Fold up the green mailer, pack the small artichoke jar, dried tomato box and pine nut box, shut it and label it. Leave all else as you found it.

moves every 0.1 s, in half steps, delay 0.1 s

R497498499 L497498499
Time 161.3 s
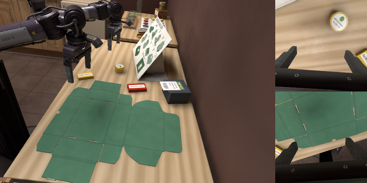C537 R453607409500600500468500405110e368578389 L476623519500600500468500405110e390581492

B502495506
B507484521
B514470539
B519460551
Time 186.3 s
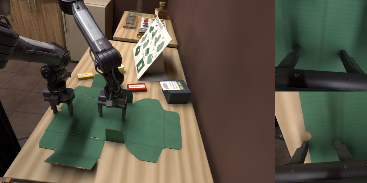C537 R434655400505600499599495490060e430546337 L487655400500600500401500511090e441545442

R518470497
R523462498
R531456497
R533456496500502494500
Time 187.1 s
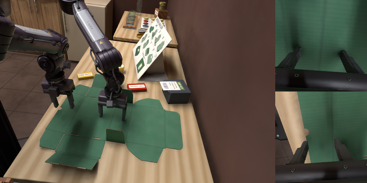C537 R435644400512599498599488489059e431541335 L487655400500600500401500511089e441545443

R492536501497500475500e497528520
R506526500499500481500e497518516
R516512498500500489500
R522496496
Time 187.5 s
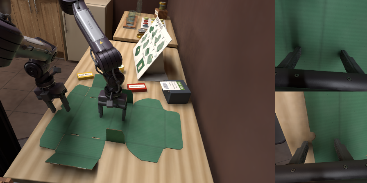C537 R432651400530595496595470489059e431546340 L487655400500600500401500511089e441545443

R526480497499500498500
R531468497498500494500
R543458495498500490500
R555454492500502487490
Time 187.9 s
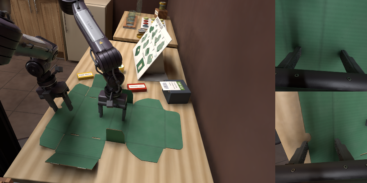C537 R435648400531595496594469490061e431544339 L487655400500600500401500511089e441546442

R565460491497502482500
R562468494497500480478e508474504
R555482494498500477500e505482509
R549496495498500477476
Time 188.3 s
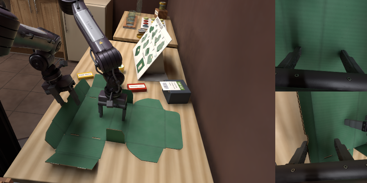C537 R446639398540591495591459490059e433538338 L487655400500600500401500511089e441545442

R548508493498500477500
R547514493497502480500
R537520495498500484500
R529520498500500487500
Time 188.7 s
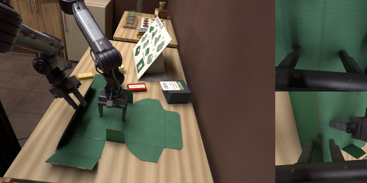C537 R455640397554584493584446491036e433538340 L487655400500600500401500511089e441545442

R518514497
R508508499499500498500
hold
R500502500500500500497
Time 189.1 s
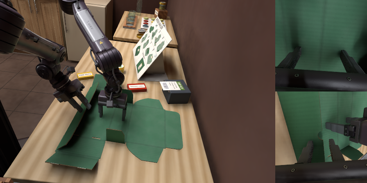C537 R459643397558581493581441491035e433539341 L487655400500600500401500511089e441545443

R485484501501500508500e501490491
R467464502501500521493e500480483
R444442499504500535500e497466469
R424432492505500543495
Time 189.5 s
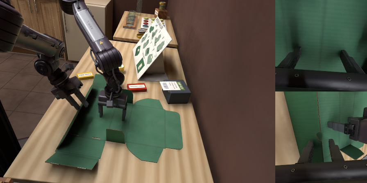C537 R455639397552585494585448491029e433537339 L487655400500600500401500511089e441545443

R410454463503500544500
R403488434504500539497
R409512416504502533500
R422530410502500529500
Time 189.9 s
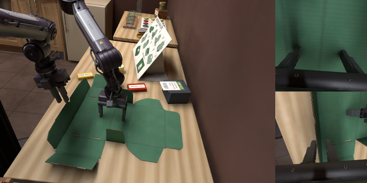C537 R437630390524597497596476490021e429531325 L487655400500600500401500511089e441545442

R448546406501500521500e436506413
R470556409502500510500e435502424
R484550423500500506500
R492538443
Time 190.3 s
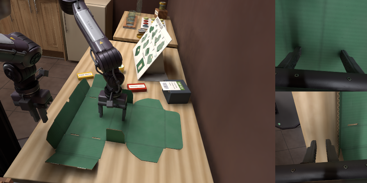C537 R424639369509600499599491489021e416532306 L487655400500600500401500511089e441545443

R496520472
R500506494500500500500
hold
hold
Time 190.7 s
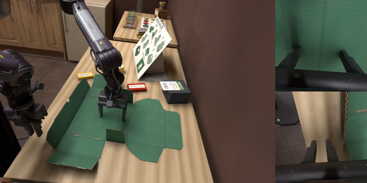C537 R423644361507600499599493489021e410533300 L487655400500600500401500511089e441545443

hold
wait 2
R500500504
hold
hold
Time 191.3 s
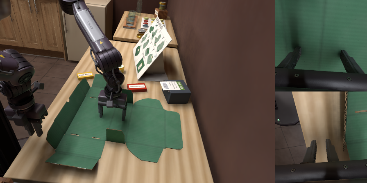C537 R423644362507600499599493489021e410533301 L487655400500600500401500511089e441545443

hold
R510510498499500498503
R520520497500500496508
R523524498500500494500
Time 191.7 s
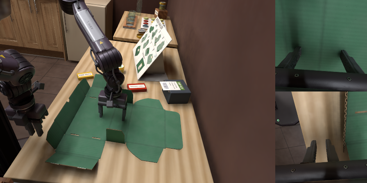C537 R424645362508600499599492489021e410533301 L487655400500600500401500511089e441545443

R525524497499500492518
R530514493499498492500e494512500
R537502490498498490509e494502496
R548490502498500484500
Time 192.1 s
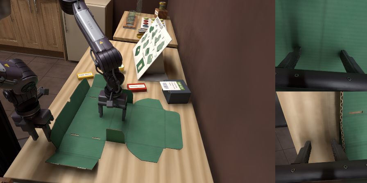C537 R430650360513599498599486490045e410536301 L487655400500600500401500511089e441545443

R557482515497502480500
R553480534499500479500
R543484548497500482489
R530488557498500484500
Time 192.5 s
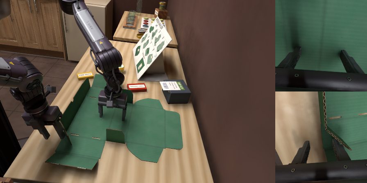C537 R441647363527596497596473490051e412536303 L487655400500600500401500511089e441545443

R520492561499500485460
R510498560498500490460e533522549
R500504562499500496466e532526552
R493506562501500497500e524528549
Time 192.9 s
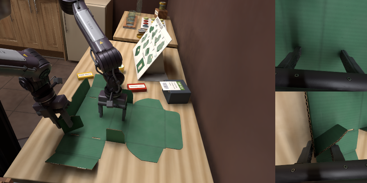C537 R445645375536593495593463490030e419541312 L487655400500600500401500511089e441545443

R487508556e520524542
R495504543
R501496521501498497505
R492476512
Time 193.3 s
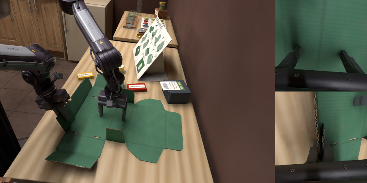C537 R442647384537593494592463490010e423546321 L487655400500600500401500512090e441545443

R485448510502498499520
R493422509502498506500
R509414507501500515537 L490524502
R550436507503500525500e515452501 L489500506
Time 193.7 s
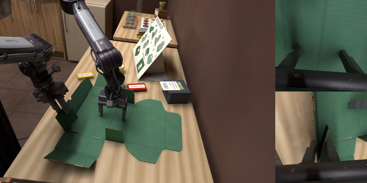C537 R441637387536593496593464490030e423543320 L487655400500600500401500512089e441545443

R582462508504500533525 L490470508
R585482515504500533500 L499424513
R564496523502500527500e531472548 L497398516
R532500518501500515500e523478538 L494428513
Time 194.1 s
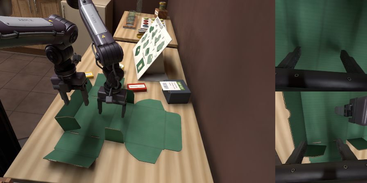C537 R456628388515599499598485489069e427536323 L487648401500600500401500511090e446538451

Re507492514 L494474507e501506508
Le494532500
R499500496 Le493532498
R508510504500500504510 L490486514500500500490
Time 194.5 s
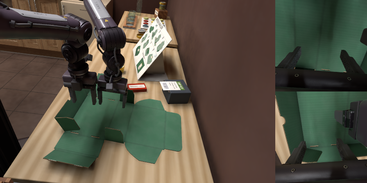C537 R460628391508600499599492489069e430532327 L486638402500600500401500511090e447536457

R524532519500500511500 L474456546
R529558526500500513511 L458444576500500500474
R516586520501500508500 L444464596
R507598506 L430482599500500500475
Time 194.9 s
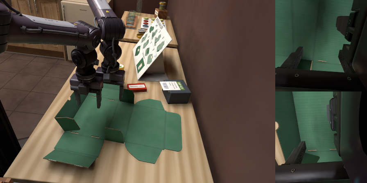C537 R465635393502600499599498489078e432536334 L482631411500600500401500511074e449533471

R497584499 L422492595
R497562497 L414498585500500500488e470492598
R497548497 L406504573
R497532499 L399504567501500502489
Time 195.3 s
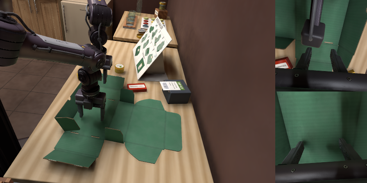C537 R466653394500600499599500489080e431546341 L465629432501600500401501511038e444531497

L397508562
L405522555500500500493
R497522499 L417542546499500496500
L438558534500500494500e471524530
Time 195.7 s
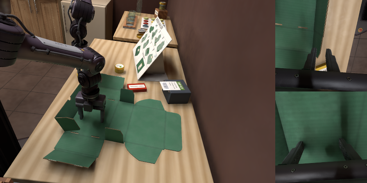C537 R466655394500600500599500489080e431547342 L443631446501600500401501510020e435533513

L468564516501500491500e488526507
L493552503500500494500
L499526498
hold
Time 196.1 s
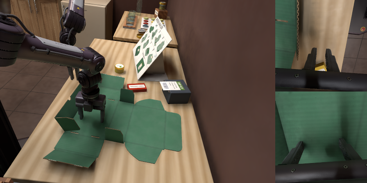C537 R466655394500600500599500489080e431547342 L434644451507600499401507510020e430538517

hold
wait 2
L504500499
L506500500
hold
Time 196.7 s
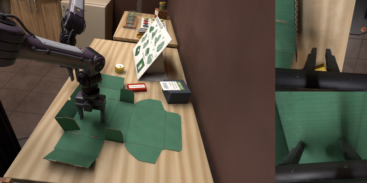C537 R466655394500600500599500489080e431547342 L434645451507600499401507510020e430539517

hold
L510510503499502496503
L521520505500504494508
L524522508500506494500
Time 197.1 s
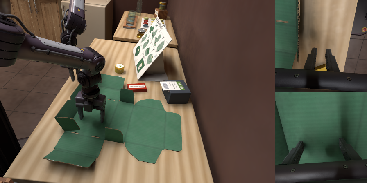C537 R466655394500600500599500489080e431547342 L436645451508600499401508511020e430539517

L526520505500506494518
L530514506500504494500
L537504503499502492510
L548490491497500486500
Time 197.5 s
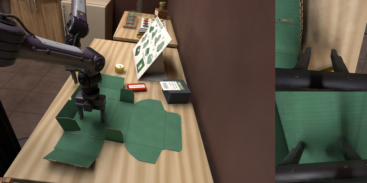C537 R466655394500600500599500489080e431547342 L442650452513599498402513515045e429540517

L552482474497500480500
L543480456497500480500e519500478
L530484444497500482489e528504466
L517488438496500484500
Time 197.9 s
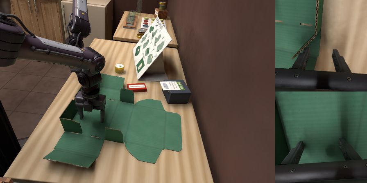C537 R466655394500600499599500489080e431547342 L452647448525597496404526515052e431539515

L506492436497500486460
L493498436498500490460
L482504440500500496470
L478504442499500498500
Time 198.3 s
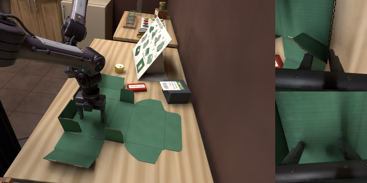C537 R466655394500600500599500489080e431547342 L453646435535594495407535514026e436544506

L476506447e513522455
L483506466
R494522500 L491498488500500500503
L486474492
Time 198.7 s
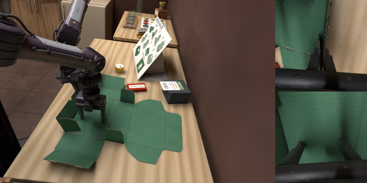C537 R466655394500600500599500489080e431547342 L449647426536593495408536514010e439548497

L481446494498498501514
L497426503494486502500
L528430511491468505509e505472513
L571450512486448509500e505474509
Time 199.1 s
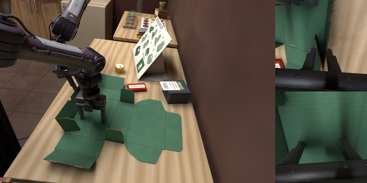C537 R466655394500600500599500490080e431547342 L447637425535593494407536509024e439547499

L604472510483436511509e503484507
L619482509481430511500e504490499
L619482509481428511509e508494486
L616482508480430510500e511494479
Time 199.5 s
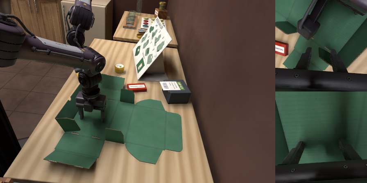C537 R466655394500600500599500490080e431547342 L467629427530595498411527462042e440542500

L614484507482430509505
L611492506483430511500
L602508505483430513494
L576538504488440515500
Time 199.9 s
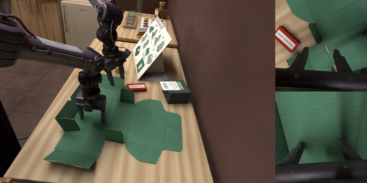C537 R466655394500600500599500490080e431547342 L493626429522597498444512418056e443542493

L547564500493452515489
L527570498497462514500
L515560499497474510500
L504536500500488504500
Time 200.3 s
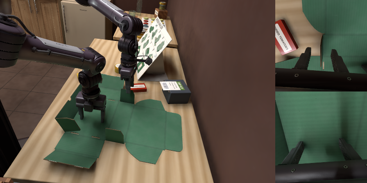C537 R466655394500600500599500490080e431547342 L505637429511599499479501402045e445546477

hold
hold
L499500503500500500500
hold
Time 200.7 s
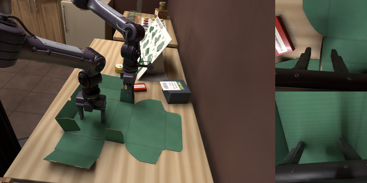C537 R466655394500600500599500490080e431547342 L506641429509600499485500401045e445548473

L499500498500500500480
L500502496
L502504493
hold
